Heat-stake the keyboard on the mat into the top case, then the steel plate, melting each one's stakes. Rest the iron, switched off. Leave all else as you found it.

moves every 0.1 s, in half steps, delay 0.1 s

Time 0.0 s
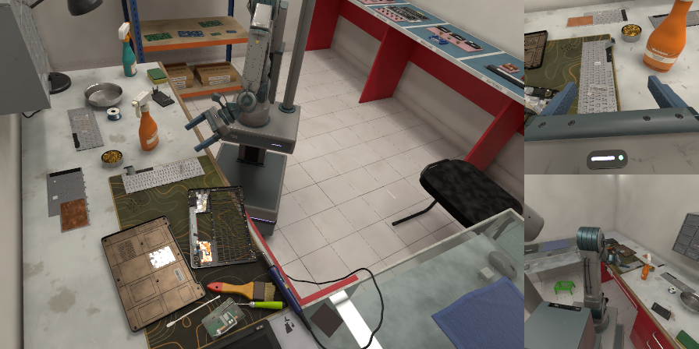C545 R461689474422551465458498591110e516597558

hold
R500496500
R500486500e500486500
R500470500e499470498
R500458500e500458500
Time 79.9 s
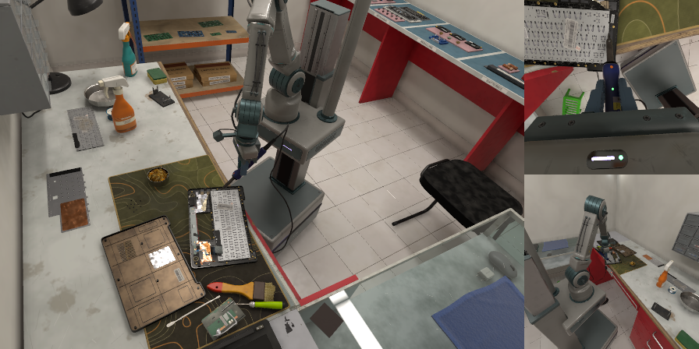C545 R508693444499600499467500594021e516574510

R517492504
R529496507
R522500505
R508504501
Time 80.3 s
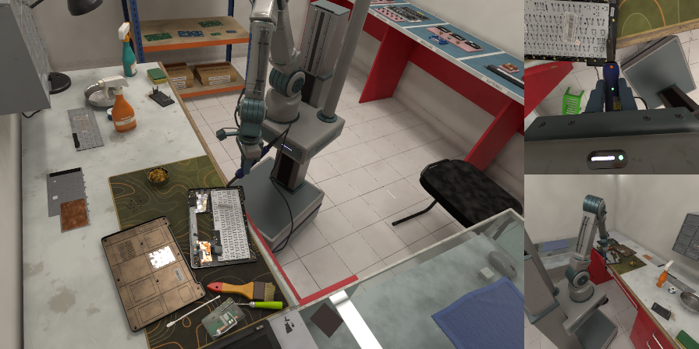C545 R512692445499600500467500594021e517573511

R500504500
R498504501
hold
hold
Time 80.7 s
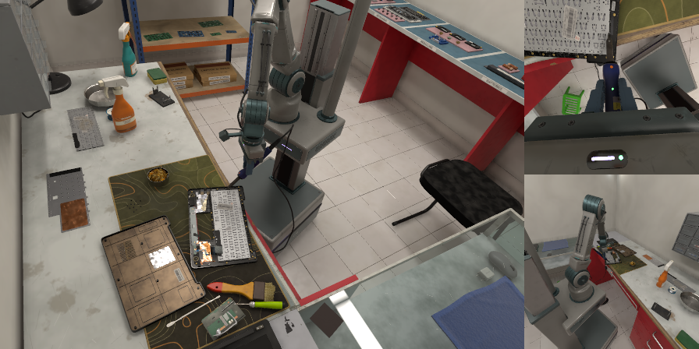C545 R513693445499600499467500594021e517573510

R498500501502500499500
hold
hold
R501496502
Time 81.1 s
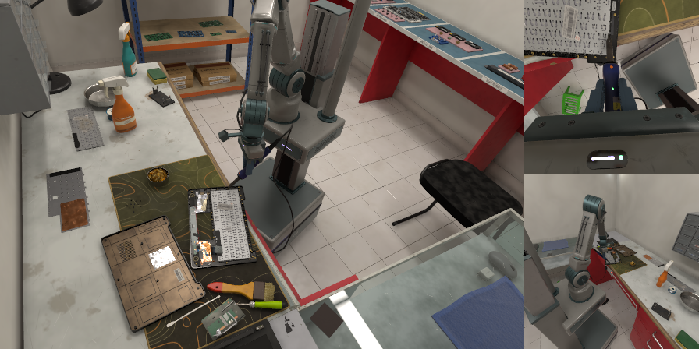C545 R512693445500600499466501594021e517574510

R501492502
hold
R500498500
R500502500
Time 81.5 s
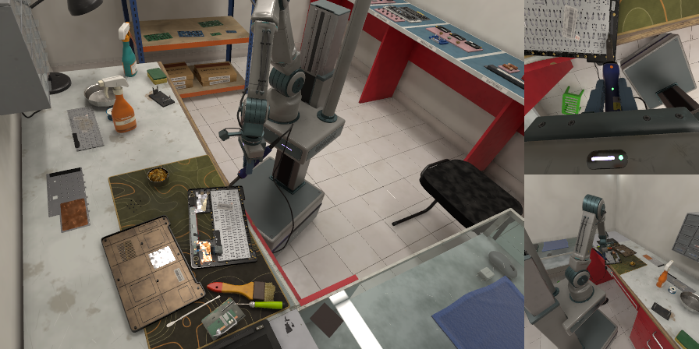C545 R513692445500600500466500594021e518573511

hold
R501502502
R498504501
hold
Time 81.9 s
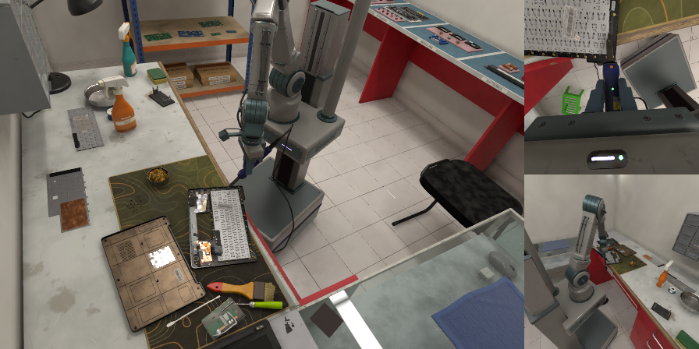C545 R513693445500600500466500594021e517573511

hold
R500500500
hold
hold
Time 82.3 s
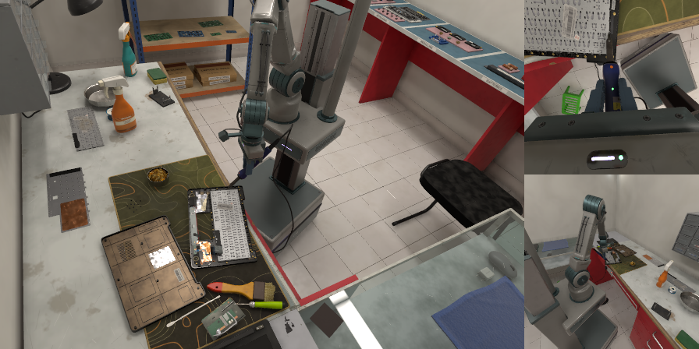C545 R513693445500600500466500594021e517574510

R498496501
R498492501
hold
hold
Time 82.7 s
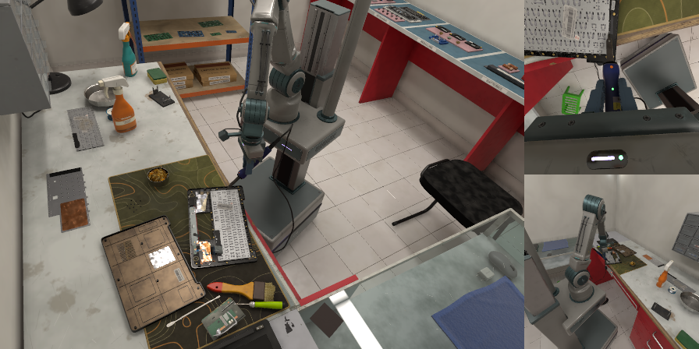C545 R512692446500600500466500594021e517573511

R498502501
hold
R500504500
hold
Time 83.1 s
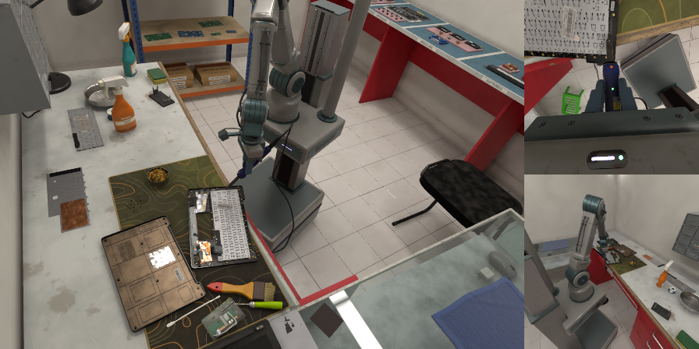C545 R512693446500600500466500594021e517573511

hold
R500502500
hold
hold
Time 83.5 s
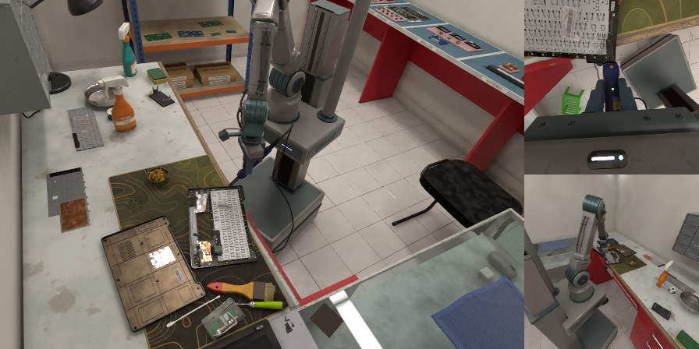C545 R512693446499600500466500594021e517573511

hold
hold
hold
hold
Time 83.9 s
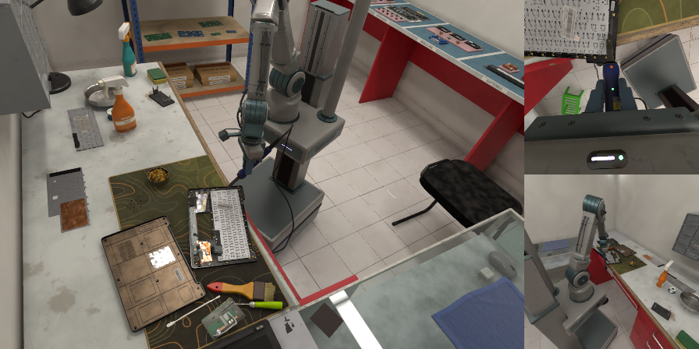C545 R512693446499600500466500594021e517573510

hold
hold
hold
hold
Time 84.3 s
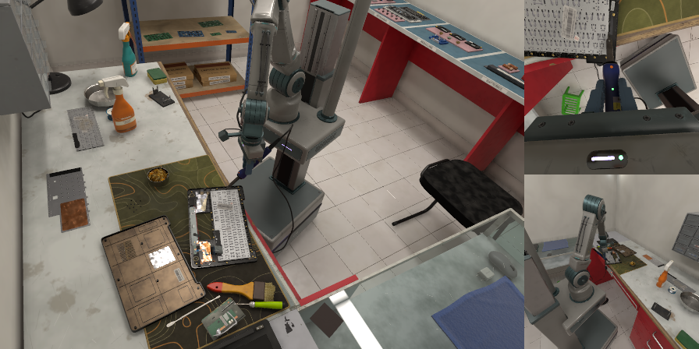C545 R512693446500600500466500594021e517574510

hold
hold
R501502502
hold
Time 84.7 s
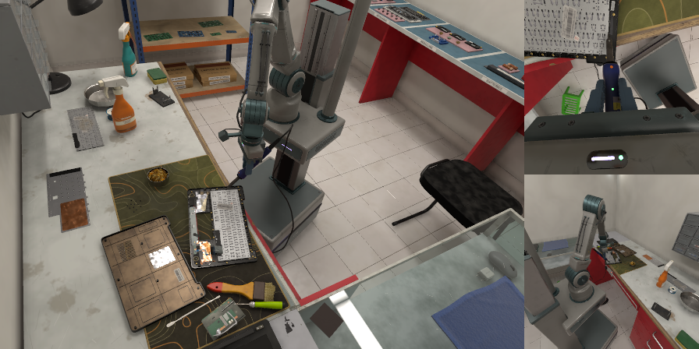C545 R512693446500600500466500594021e517573510

hold
hold
hold
hold
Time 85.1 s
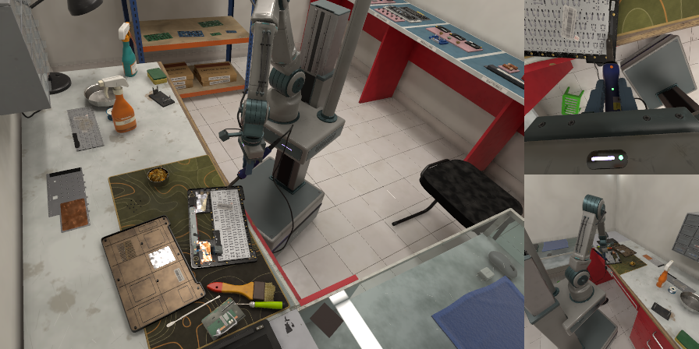C545 R512693446499600499466500594021e517573511

hold
hold
hold
hold
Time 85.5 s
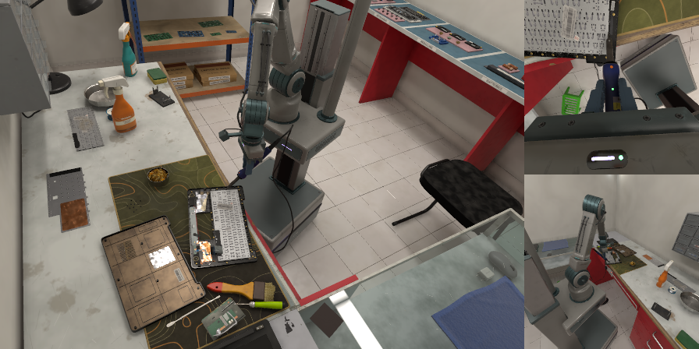C545 R512693446499600499466500594021e517573510

R498496501
R501492502
R517494504
R531498506
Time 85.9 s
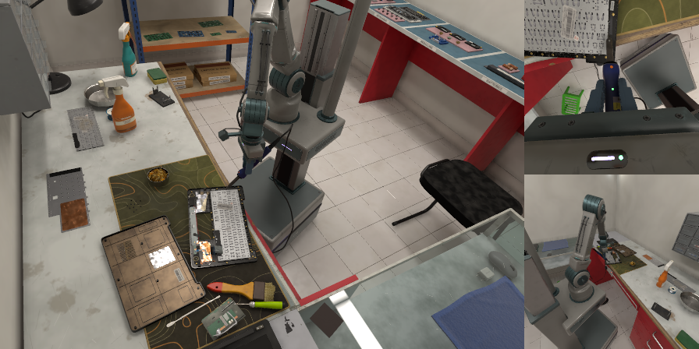C545 R512693446500600500466500594021e517573511

R524500504
R508502501
R501504502
R500504500
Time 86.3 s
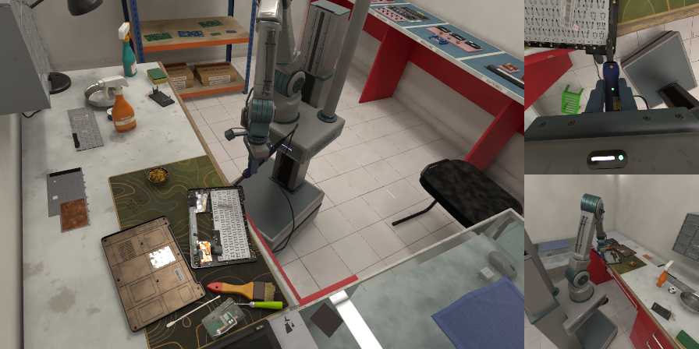C545 R517693447500600500466500594021e519573511

hold
hold
hold
hold
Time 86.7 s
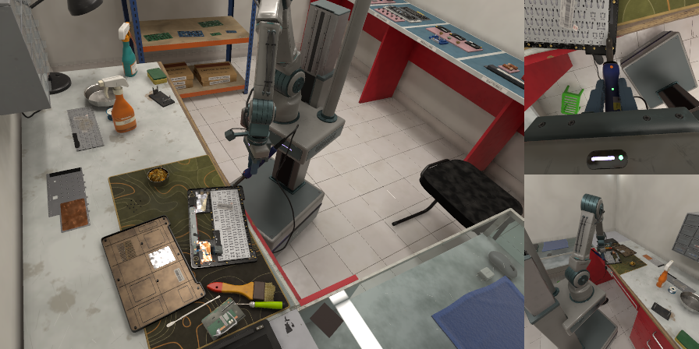C545 R517693447499600500466500594021e519573511

hold
hold
hold
hold
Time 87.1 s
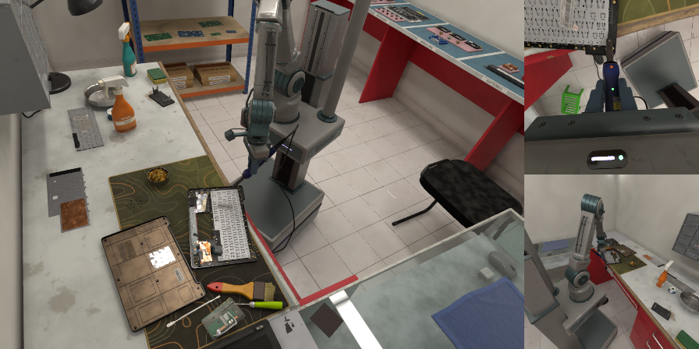C545 R517693447499600500466500594021e519573511

hold
hold
hold
R501496502
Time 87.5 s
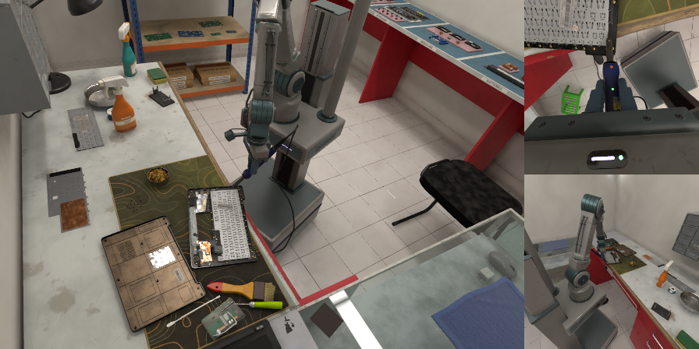C545 R517693447499600500466500594021e519573511

R501492502
hold
R502500499
hold
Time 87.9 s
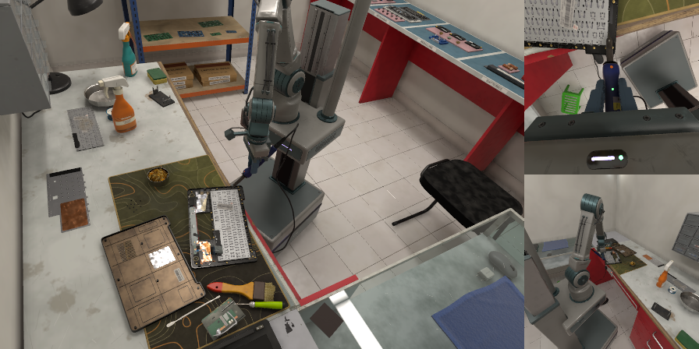C545 R517692447500600500466500594021e519572511

R500502500
R500502500
R500504500
hold
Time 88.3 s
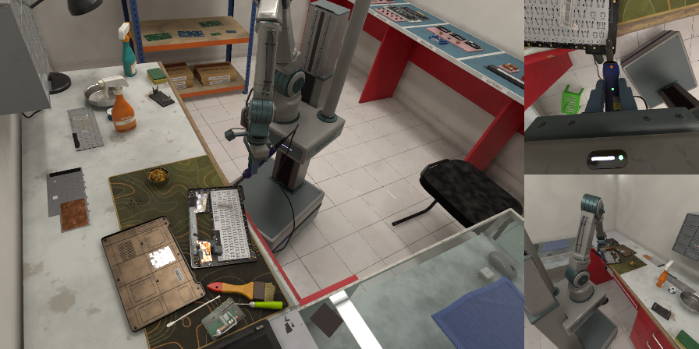C545 R517693447500600500466500594021e519573511

hold
hold
hold
hold
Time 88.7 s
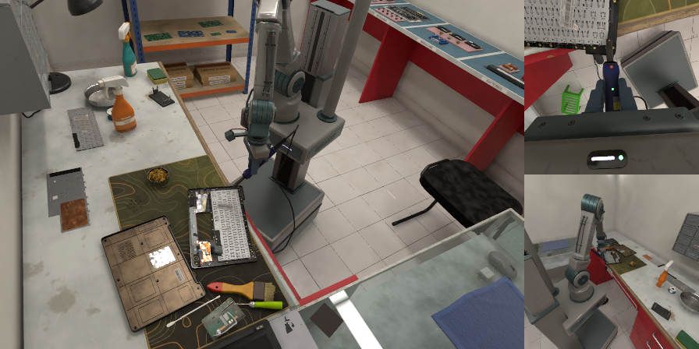C545 R517693447500600500466500594021e519573511

hold
hold
hold
hold
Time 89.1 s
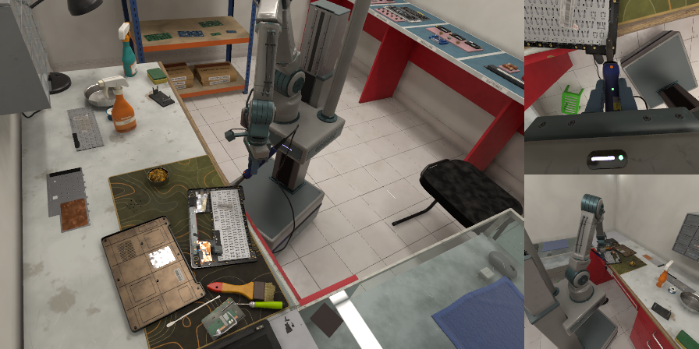C545 R517693447500600500466500594021e519573511

hold
R501502502
hold
hold
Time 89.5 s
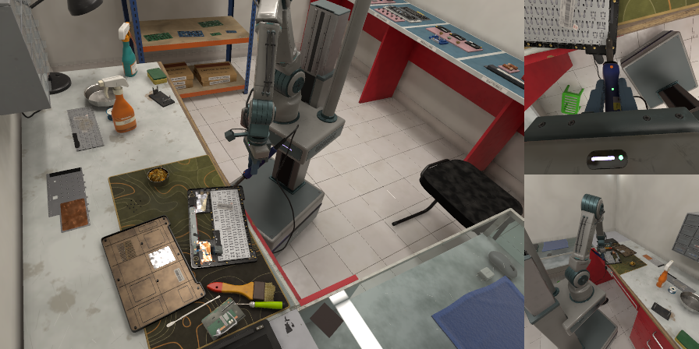C545 R517694447499600499466500594021e519573511

hold
hold
hold
hold
